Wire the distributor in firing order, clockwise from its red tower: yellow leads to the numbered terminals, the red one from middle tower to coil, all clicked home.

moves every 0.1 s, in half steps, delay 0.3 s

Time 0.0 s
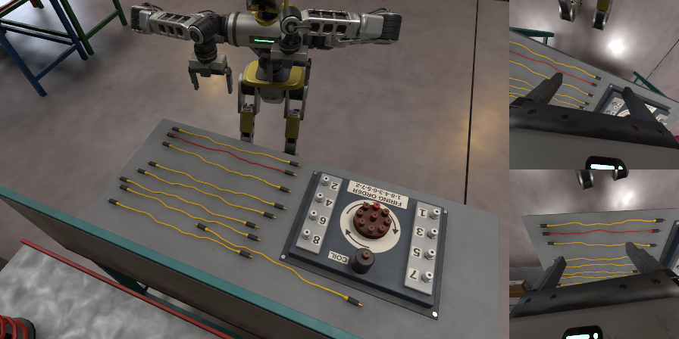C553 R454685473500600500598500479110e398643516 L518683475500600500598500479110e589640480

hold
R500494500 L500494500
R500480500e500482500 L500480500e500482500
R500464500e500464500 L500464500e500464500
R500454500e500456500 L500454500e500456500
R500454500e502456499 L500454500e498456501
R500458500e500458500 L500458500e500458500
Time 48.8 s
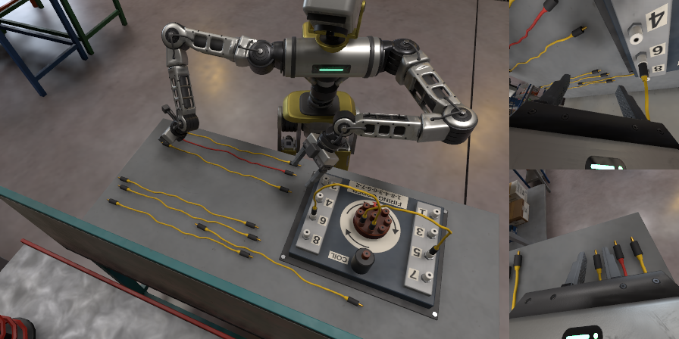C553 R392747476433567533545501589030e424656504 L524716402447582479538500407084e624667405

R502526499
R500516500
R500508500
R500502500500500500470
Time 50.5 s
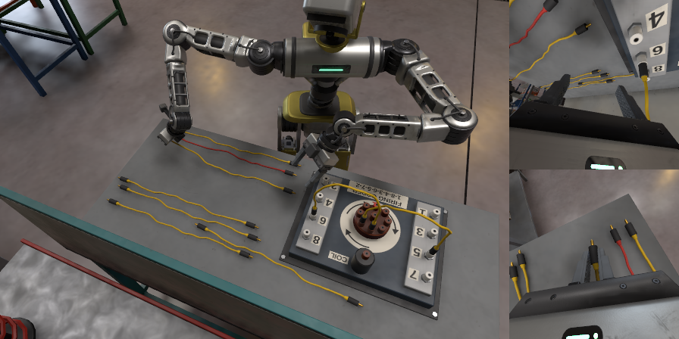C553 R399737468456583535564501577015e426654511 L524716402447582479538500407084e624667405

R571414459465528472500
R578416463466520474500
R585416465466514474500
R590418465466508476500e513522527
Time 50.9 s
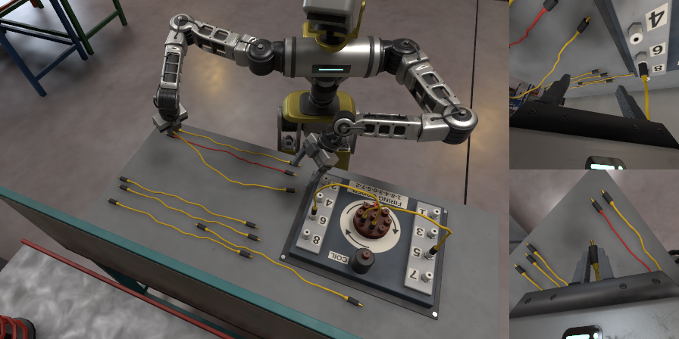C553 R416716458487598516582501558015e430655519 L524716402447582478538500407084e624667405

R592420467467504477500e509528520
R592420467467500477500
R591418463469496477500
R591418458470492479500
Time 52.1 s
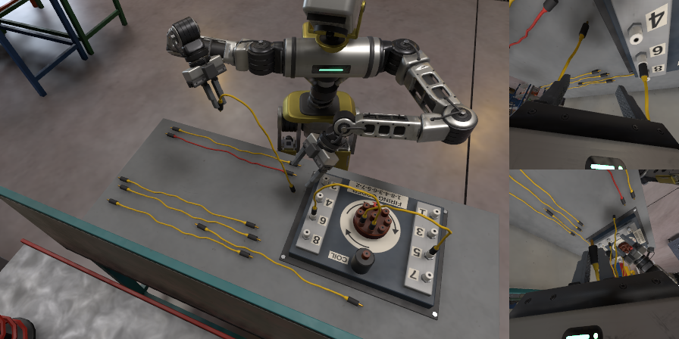C553 R468660427538583458573501568015e423662502 L524716402447582478538500407084e624667405

R535484465500504500500 L489520498
R532510489506512504500 L477538493
R529530511511516509500 L467556490
R524534519511514509500 L458572489
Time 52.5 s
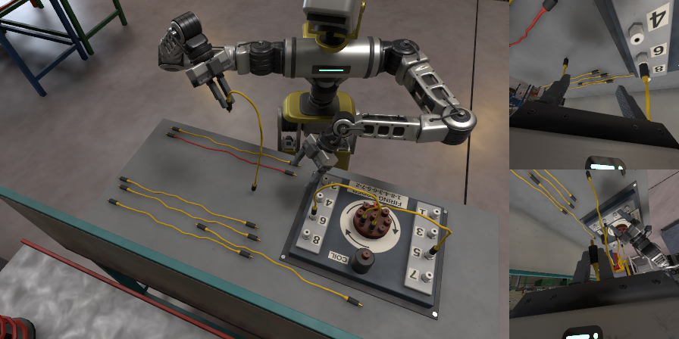C553 R476654417540581456574500567015e421660483 L522719402447582478538500407084e623668405

R517528520509510508500 L456580488
R511520515506508504500 L458574489e454538503
R508514510505504503500 L463560489
R502508506503502501500 L474542492
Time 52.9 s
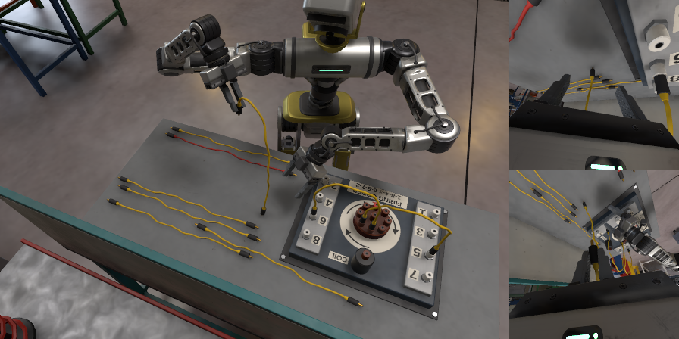C553 R480660421531586459580501560015e421660479 L514734399447582479538500407084e614678404

R501502502 L486526496
L495512497
hold
hold
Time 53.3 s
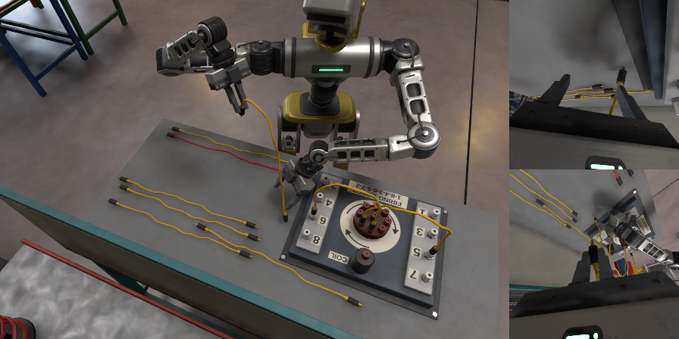C553 R481662422528587460581501558015e421659480 L508744398447582479538500407084e608683405

R500500500 L500498500
hold
hold
hold
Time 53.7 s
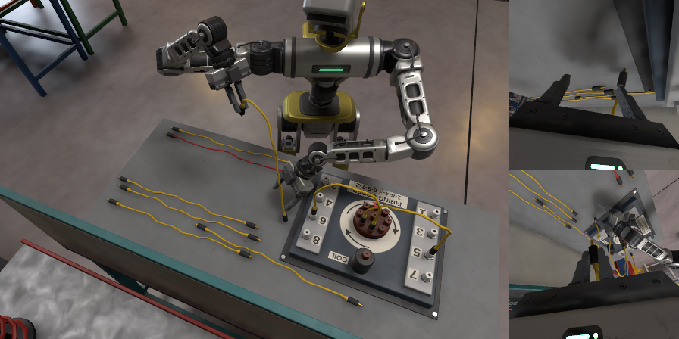C553 R481662422528587459581501558015e421659479 L508744398447582479538500407084e607684405

L508490504501502496500
L517480507502502493500
L522476507504500492500
L524474509504500492500
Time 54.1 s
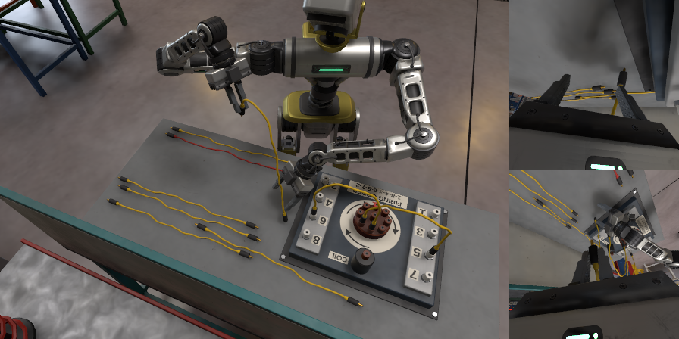C553 R481662422528587460581501558015e421659480 L509742398448583479537500407084e607683405

L522474509504500492500
L520476508504500492500
L515484508502500493500
L510488503501500496500
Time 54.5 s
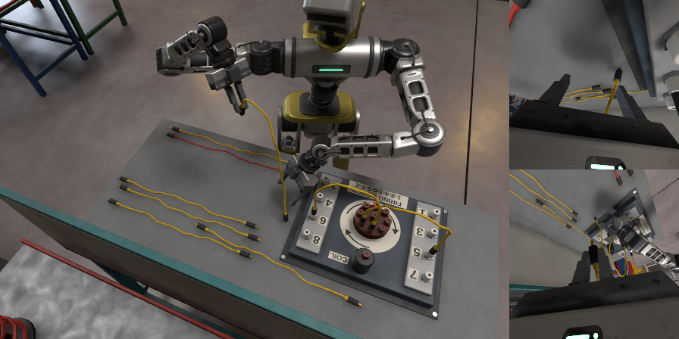C553 R481662422528587460581501558015e421659480 L514737400453586481537500407084e610678404

hold
hold
hold
hold
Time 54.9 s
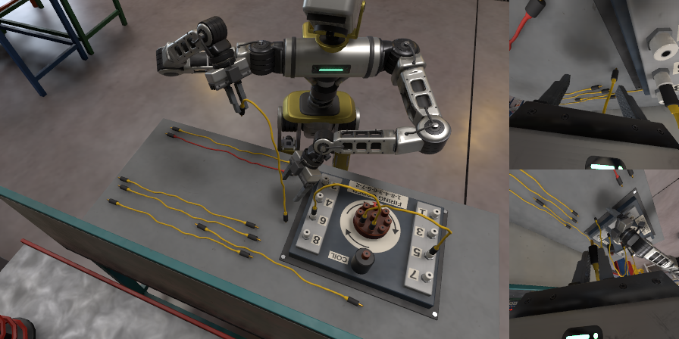C553 R481662422528587460581501558015e421659480 L515734401455588482537500407084e611675404

R492500503 L501500502
R487500506
R484498508 L500500500
R480498509
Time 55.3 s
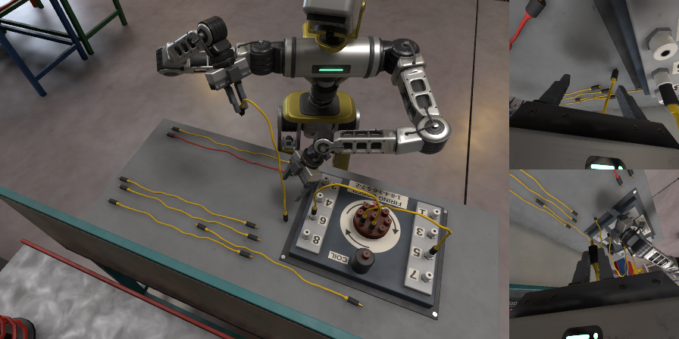C553 R481662422528587460581501558015e421659480 L516735401455588482537500407084e611675404

R480500509
R478500510
R478498510
R477498508
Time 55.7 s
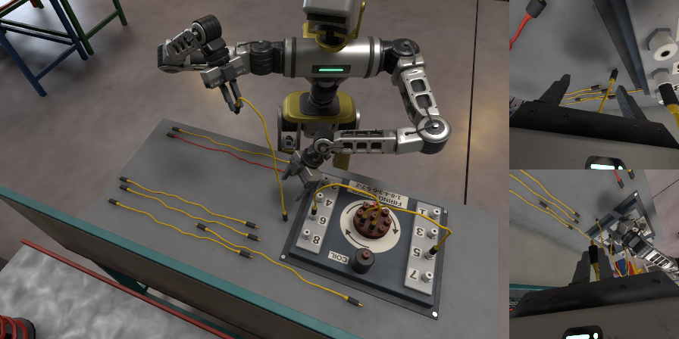C553 R476662424529587459581501558015e421660486 L516735401455588482537500407084e611675404

R479500507
R480500509
R482500508
R484500508
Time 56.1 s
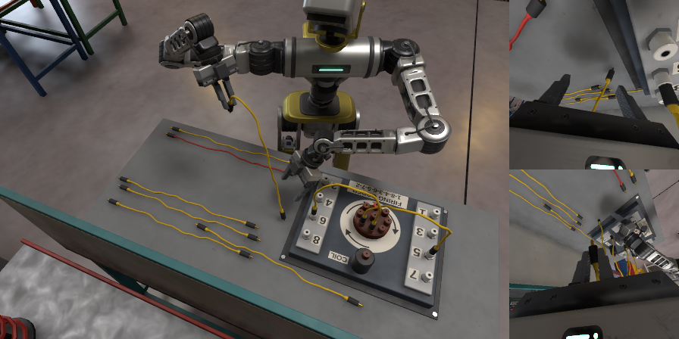C553 R471662426529587459581501558015e421660492 L516735401455588482537500407084e611675404

R485498505
R487498505
R492500503
R496500501
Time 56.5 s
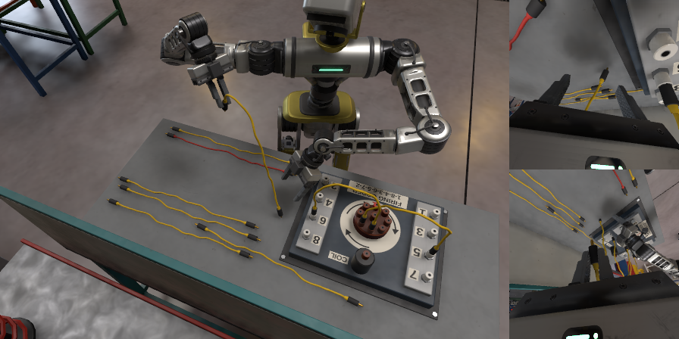C553 R468662428529587459581500558015e422661496 L516735401455588482537500407084e611675404

R498500501
hold
hold
L497518492495502497490
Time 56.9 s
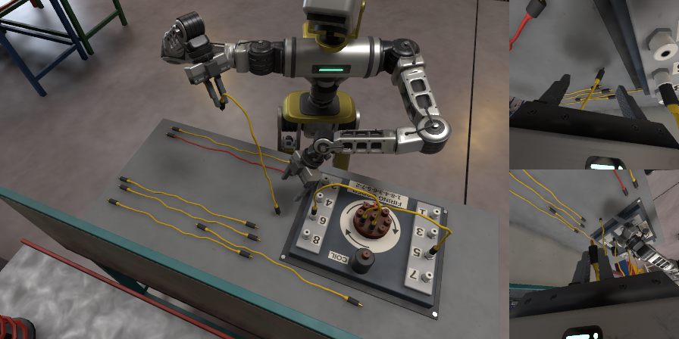C553 R467662428528587460581500558015e422661497 L516735401455588482537500407084e611675404

L494536483492506494481
L489544480489506493500
L488546477487506494491
L483546476487506494500e467514503
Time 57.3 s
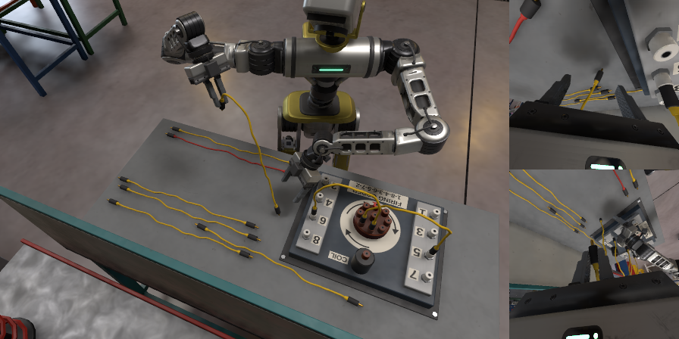C553 R467662428528587460581501558015e422661497 L515739399457588480535496406065e609677404

L480544477488506496491e465512503
L472536480490504497500
L470526485495502497491
L475516489497502499500
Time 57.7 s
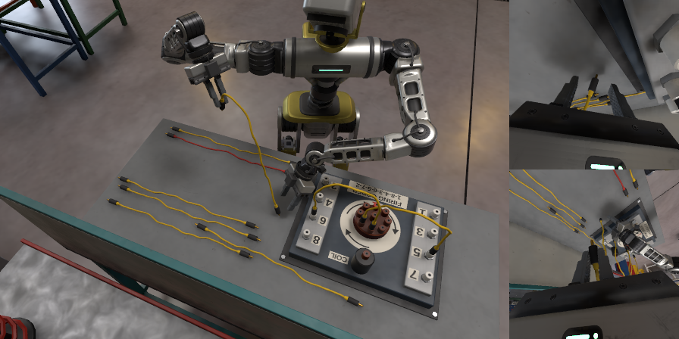C553 R467662428528587460581501558015e422661497 L510750393460588473530485406047e603680404

L483508493500500500494
L492502496500500500500
L498500501500500500468
L500500500
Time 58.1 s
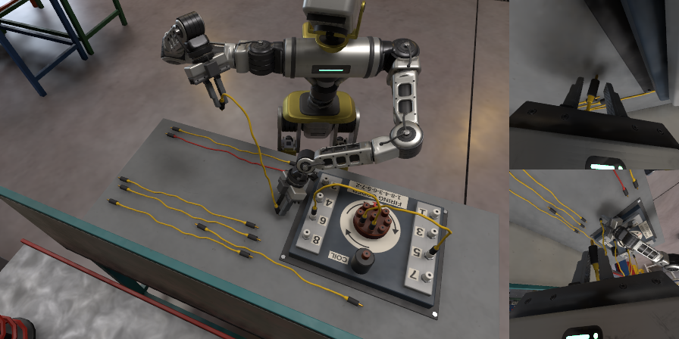C553 R467662428528587459581501558015e422661497 L506753391461588472529483406032e596683406

hold
L500500500
hold
hold
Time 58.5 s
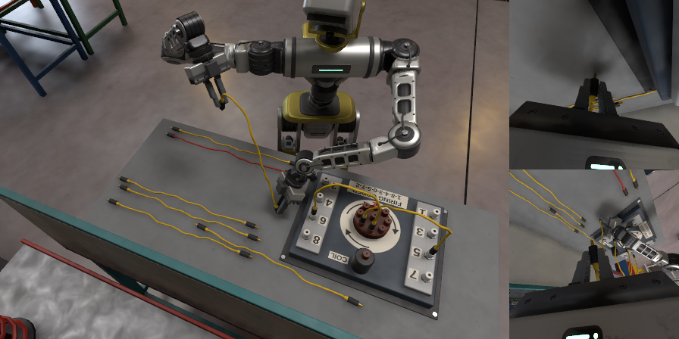C553 R467662428528587459581501558015e422661497 L505753391461588472529483406015e596683406

hold
R506502494503492501500 L500486500
R519506487505486503500 L502470499
R547512478508484504500 L511456501500502500500
R580518473506484506500 L523446505
R605522473506486506500e509490379 L541440509502504499500
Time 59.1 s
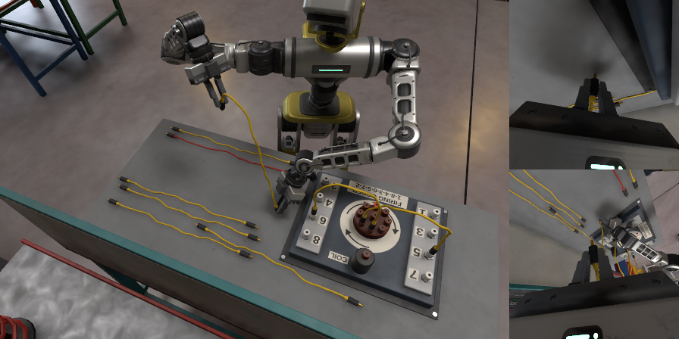C553 R468662427529588462579500562015e422660493 L505751391460588472529483406015e597681405

R618524475506492506500e522484366 L561438513502506499500
R626522478506496504500 L581436515504508499500
R627522482506500504500 L597436518504510499500e601450506
R623522488506504504500 L608436518503510497500e611446515
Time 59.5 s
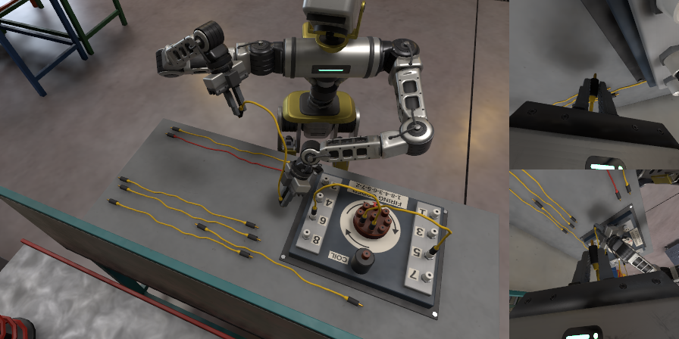C553 R490667421528591471572500570015e423658467 L514737393460588474526484405015e607673403

R619520491503506503500 L615442516503508497500e618452532
R619520491503508503500 L620450510506506498500
R623522488505510503500 L621458503506504500500
R625526483504512501500 L621474489505500503500
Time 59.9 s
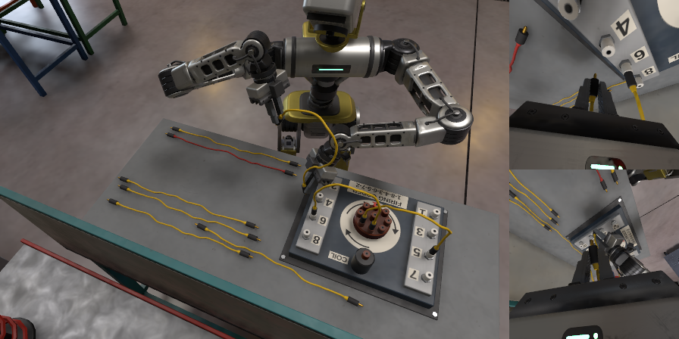C553 R517672418524593474573500568015e439652438 L538723397459589478520486403015e631662407

R623530475502516499500 L621488476504496505500
R614534463497518499500 L618498462504492511500
R605538449494520496500e594496466 L615506453501488516500e585514594
R589544434491522492500 L612508445499484522500e570514594
